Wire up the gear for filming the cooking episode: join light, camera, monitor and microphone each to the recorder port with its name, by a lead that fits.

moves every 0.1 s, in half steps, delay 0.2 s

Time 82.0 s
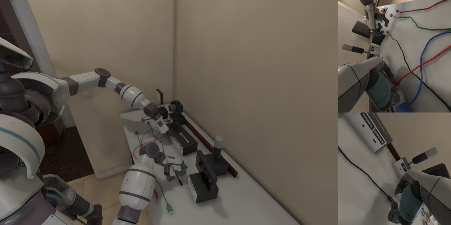C531 R515688385524590464592491538016t524533634i526584635m508554593e446671289 L499688482538586534452487587000t526456633i529430635m509444579e376584526

L504502504t501484492i503514493
L501502501t500493497i501506497
L501502501t500501500i499500500
L500502500i499499500
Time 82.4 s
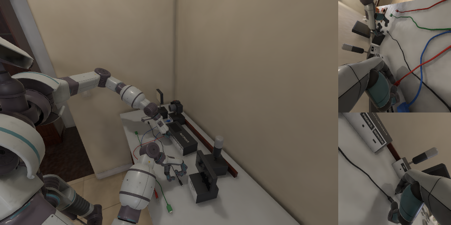C531 R515688385523590464592491538016t524533634i526584635m508554593e446671289 L499688482538586534452487587000t525456634i528430635m509444579e376584526

Lt500502500
L500502500500502497500i500498500
L497504500502502493500t500503500i499497500
L496506498503504489500t500505500i499493500m500501503
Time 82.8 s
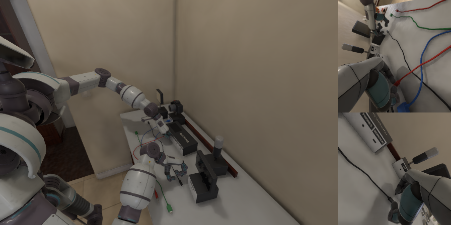C531 R515688385523590464592491538016t524533634i526584635m508554593e446671289 L499688482539586534452487587001t525458633i527429635m509444579e376585526

L493508495506508483500m500501507
L492512497509510478500t500502500m500500507
L493510495508508479500m500500508
L494508497504506483500i500499500m500500507
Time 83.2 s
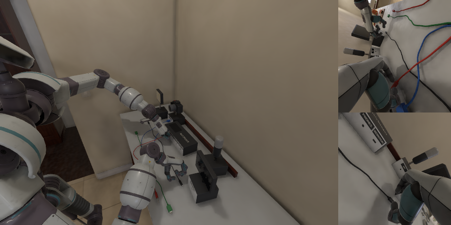C531 R515688385523590464592491538016t524533634i526584635m508554593e446671289 L498690481549580535455489589008t524463633i526422635m509445585e371588527

L499504499502504490500
Lm500500503
hold
hold
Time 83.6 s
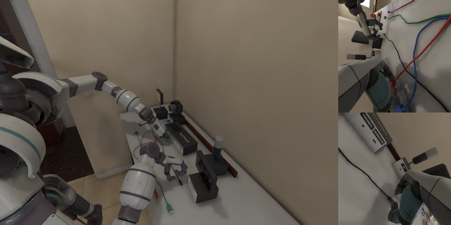C531 R515688385523590464592491538016t524533634i526584635m508554593e446671289 L498690481556575535457490590009t524462633i526421635m509445592e367591527

Li500503501
Li500504501
Li500505500
Li501506500
Li501506500
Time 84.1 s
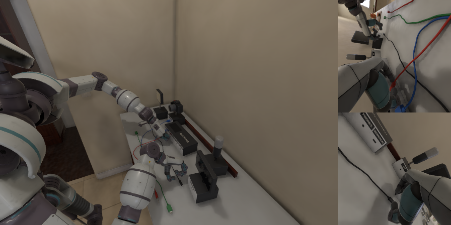C531 R515688385523590464592491538016t524533634i526584635m508554593e446671289 L498690481556575535457490590007t524462633i526425636m509445593e367591527

Li501505500
Li501506500
Lt500497499i500502499
Lt501491497i501506496m500500497
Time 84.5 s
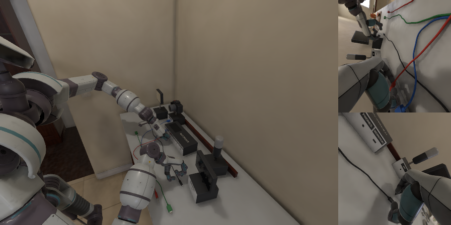C531 R515688385523590464592491538016t524533634i526584635m508554593e446671289 L498690481556575535457490590003t524462633i528432636m509445593e367591527

Lt501485494i502510492m500501496
Lt501489495i502509494
Lt501493498i501505497m500500496
Lt501494498m500500496
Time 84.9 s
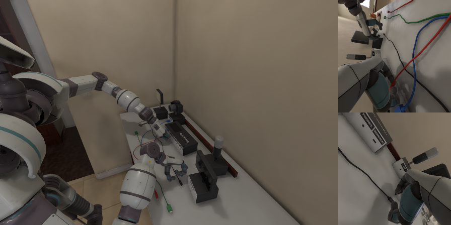C531 R515688385523590464592491538016t524533634i526584635m508554593e446671289 L498691481556575535457491590000t524459632i528433634m509446589e367591527

Lm500500496
Lt501492497i501508496m500500496
Lt502490496i502509495m500500496
Lt501488495i502511494m500500496
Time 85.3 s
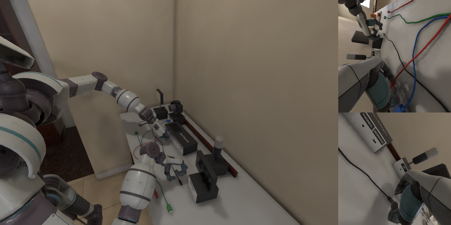C531 R515688385523590464592491538016t524533634i526584635m508554593e446671289 L498691481556575535457491590000t524459633i528433635m509446584e367591527

Lt502486494i503512493m500500497
L500498500t502485493i503514492m500499498
L504498502t502484492i501514491m500499498
L508496500t503482492i498515491m500499499
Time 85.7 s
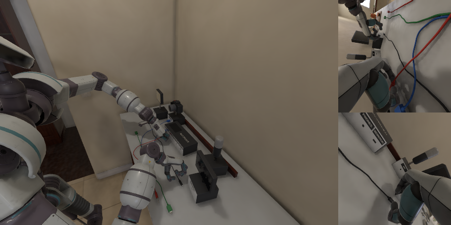C531 R515688385523590464592491538016t524533634i526584635m508554593e446671289 L498691481556575535457491590000t524458632i533435634m509445580e367591527

L514494503
L520494506
L521494508
L521494508
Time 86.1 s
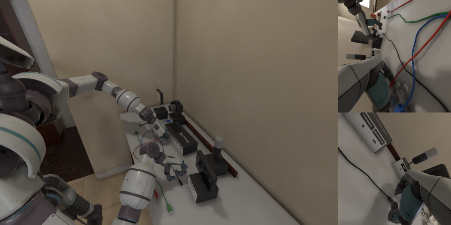C531 R515688385524590464592491538016t524533634i526584635m508554593e446671289 L499691482557575535457491590000t524458632i528435634m509445579e368591526

L518494505
L515494502
hold
L511494500
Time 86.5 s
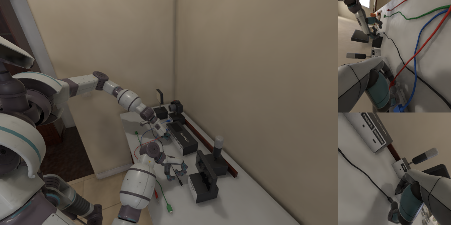C531 R515688385524590464592491538016t524533634i526584635m508554593e446671289 L500691483557575535457491590000t524458632i528435634m509445579e370591526

hold
hold
Re517488492
Re539472483
Re550460478
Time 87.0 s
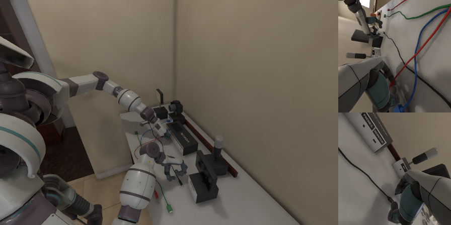C531 R515688385524590464592491538016t524533634i526584635m508554593e447670288 L500691483557575535457491590000t524458632i528435634m509445579e370590526

Re553458478
Re552456479
Re545460483
hold
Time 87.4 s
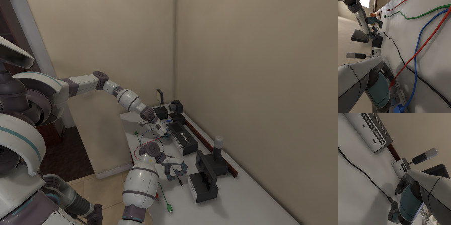C531 R515688385524590464592491538016t524533634i526584635m508554593e458662284 L500691483557575535457491590000t524458632i528435634m509445579e370591526

hold
hold
hold
R505492514498498507500t500501500i500499500
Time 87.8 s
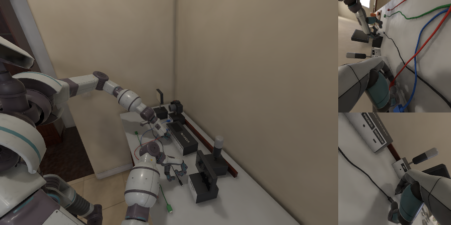C531 R515688385524590464592491538016t524533634i526584635m508554593e461659283 L500691483557575535457491590000t524458632i528435634m509445579e370590526

R513480534498496515500
R521464565496494525500t500505498i500496498m500500498e538482577
R525456589496492531500t500501500i500499500m500501500e548476605
R527450606496490531500t500502499i500498500m500501500e549470624
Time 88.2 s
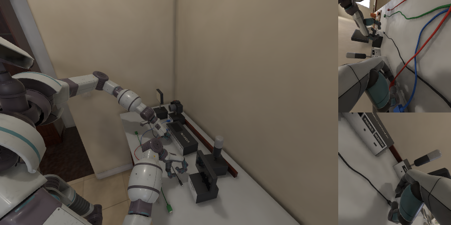C531 R517684392515592463592501540014t524534633i526582635m508554593e465658291 L500691483557575535457491590000t524458632i528435634m509445579e370590526

R525454613496490528500t501506498i501494498m500500498e540466629
R525454618498488521500t500499500i500500501m500500501e534460629
R521460620497488514500t500503499i500496499m500499499e541442618
R516468621497488508500t499497502i499503502m500500502e555414601
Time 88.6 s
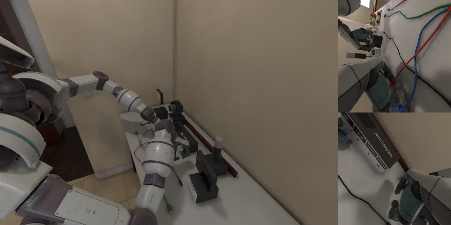C531 R522674415499592461586520546008t525539632i526578634m509555591e474650318 L501691483557575535457491590000t524458632i528435634m509445579e370590526

R518468622497490503500t500498501m500500501e548408600
R516474624497490497500e518428608
R509484625497490494500i500501500e495448616
R508486626496488490500e484450615
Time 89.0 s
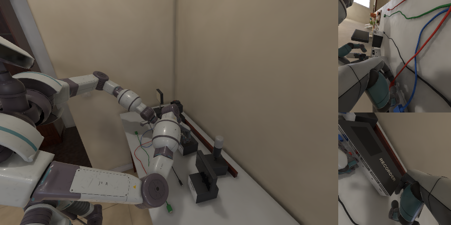C531 R525668441499590457582526552012t524536633i526581635m509554593e483633341 L501691483557575535457491590000t524458632i528435634m509445579e370590526

R505494626495488483500e493428610
R503500625494488479500e497400606
R502504620494488476500e489388609
R500508609495490474500e472402605
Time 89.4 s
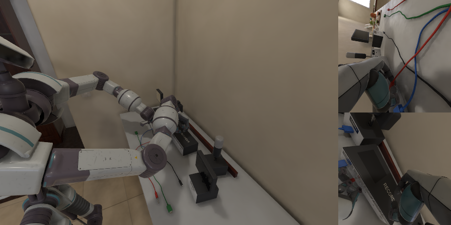C531 R527666467510587452580522556012t524536633i526581635m508554593e481617366 L501691483557575535457491590000t524458632i528435634m509445579e370590526

R498512592497492476500e454434594
R499512564499494482500e455470569
R501508540501494486500
R502508517
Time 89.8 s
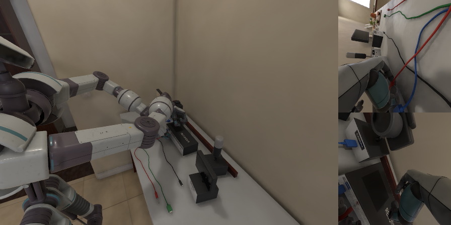C531 R527667487525581448579513559012t524536633i526581635m508554593e472602388 L501691483557575535457491590000t524458632i528435634m509445579e370590526

R503506503
hold
hold
hold
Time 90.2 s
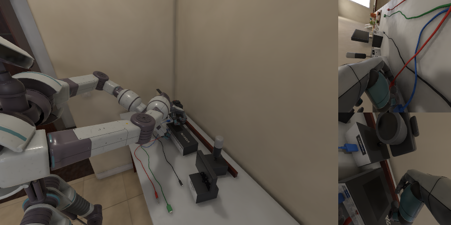C531 R528668489529581449579510561012t524536633i526581635m508554593e470602390 L501691483557575535457491590000t524458632i528435634m509445579e370590526

Lt505482492
hold
hold
R503502497
hold
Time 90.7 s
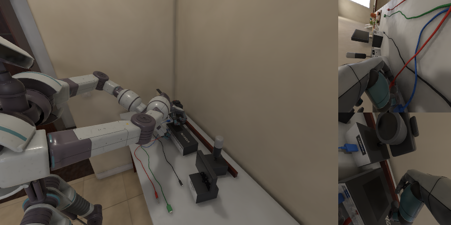C531 R528668489529581449579510561012t524536633i526581635m508554593e470602390 L501691483557575535457491590000t525458632i528435634m509445579e370590526

hold
hold
R503510500t500503500i500497500
R501520499t500505500i501495500
R500530497499500501500
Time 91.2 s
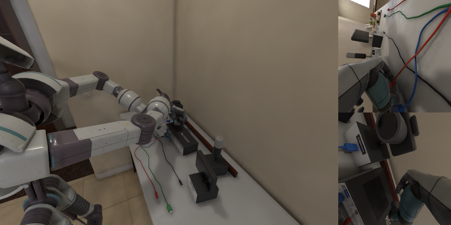C531 R528668489529581449579510561012t524536633i526581635m508554593e470602390 L501691483557575535457491590000t525458632i528435634m509445579e370590526

R501534499i501495500
R501532499i500495500
R500526500t500502500i500495500
R501516499t500503500i500495500
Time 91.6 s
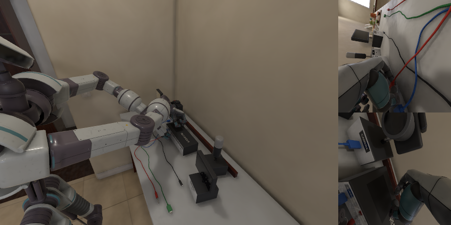C531 R528675489528581448579511561004t524540633i527575635m508554593e468605391 L501691483557575535457491590000t525458632i528435634m509445579e370590526

R500516497t500504500i501496500
Rt500504500i501496501
Rt500504500
Rt500504500i501496501
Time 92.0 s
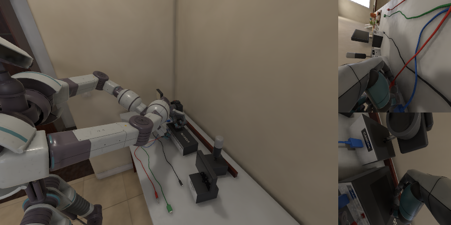C531 R528676489529581449579510561000t524544633i527571635m509554593e467606391 L501691483557575535457491590000t525458632i528435634m509445579e370590526

Rt500504500i501495500
Rt500504500
R497518497t500504500 L510494502501500499500
L511496503
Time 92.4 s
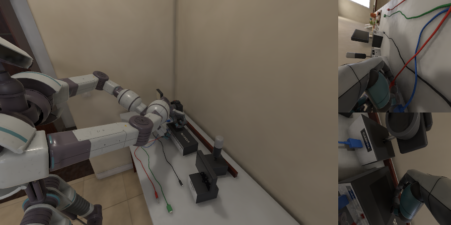C531 R529676489529581449579509561000t524548633i527570635m509554593e467606391 L501691483557575535457491590000t525458632i528435634m509445579e371590526

L515496505502500496500
L518498508502500493500
Rt500501499i500498499 L519498512502500493500i502513493
Rt501506496i501493497m500500497 L519494509502500493500t501482492i502512493
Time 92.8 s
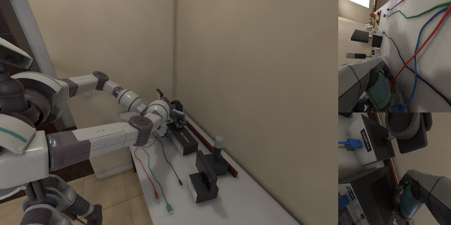C531 R529676489529581449579509561000t524551633i527570635m509554593e467606391 L501691483558573535457491590000t526458632i529436633m509445579e370592526

R496516496t502512493i503488494m500499496 L515492508503498494500t499483492i502513492
Rt502514492i503486493m500499496 Lt499483492
Rt501508495i501490496m500500496 L508492503t500482492i503514491
Rt500502498i498496499m500500496 L507492502500500497500t500482491i503515490
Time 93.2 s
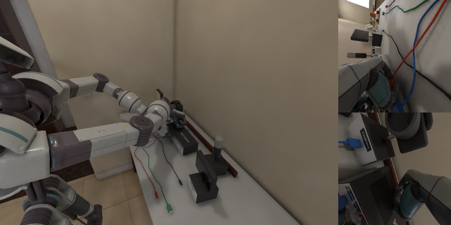C531 R529676489529581449579509561000t525554632i529569633m509554590e467606391 L504692485561571536457491590000t528453632i529439633m509445579e369595526

Rt499498500i497501501m500500496
R499514496496500501500t500497501i500502502m500500496 L506492503500500500500
Rm500500496 Lt500482490
Rm500501498
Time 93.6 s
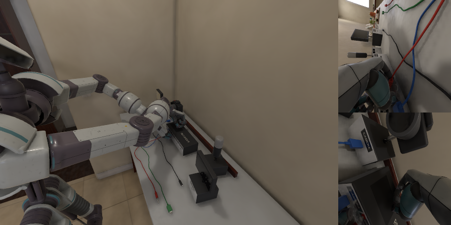C531 R528676489529581449579509561000t524552632i528569633m509554585e467606391 L504692485562570536457492590000t527453633i528439634m509445579e369596526

Rt501503498i501498500m500501501
Rt502510495i502492497 L504494502
Rt503516491i503486493m500501500 L500494500
Rt502511494i502490496m500500496 L496496498
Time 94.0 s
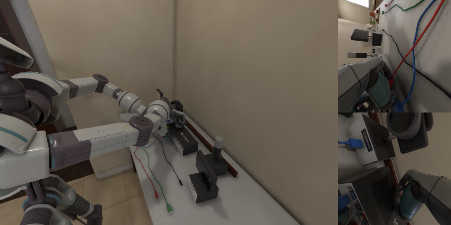C531 R528676489529581449579510561000t524552632i528569633m509555583e467606391 L504692485562570536457491590000t527453633i528439634m509445579e369595526

Rt502506497i502494499 L490496495
Rt501501499i501499501m500500497 L489498494
Rt500497501i499503502m500501497 Li504516489
Rt499496501i499504503m500501499 L493498495
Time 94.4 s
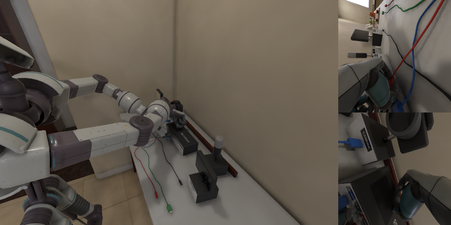C531 R529676489529581449579510560000t524553631i529568632m509555580e467606391 L503692485562570537457491590000t526453633i528439634m509445579e367596526

Rm500500502
Rt500502499i500500501m500499505
Rt502510495i502493498m500499505
Rt503516491i502487494m500500502
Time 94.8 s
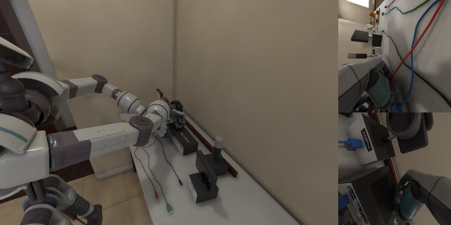C531 R528676489529581449579510561000t524550632i528569632m509556580e467606391 L502692484562570537457491590000t526453633i528439634m509445579e367596526

Rt502513493i502489495m500501497
Rt501507496i500493498m500500496
Rt501502498i499498500m500500497 L500500500t500488493i502509493m500500503
Rt500497500i498502502m500501497 Lt499499498i500495499m500502508
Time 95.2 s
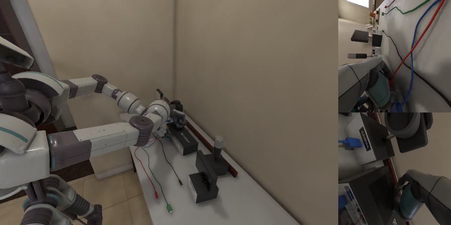C531 R530676488529581449580509560000t524554630i531567632m509556581e467606391 L502692484562570537457491590000t526453633i528439634m509445579e367596526

Rt500495501i499504503m500501497 Lt498507501i498486501m500501509
Ri499504503m500500501 Lt499508501i498486501m500500508
Rt500498501m500499504 L501500501t498507501m499499507
Rt501506498i501497500m500499506 Lt499505500
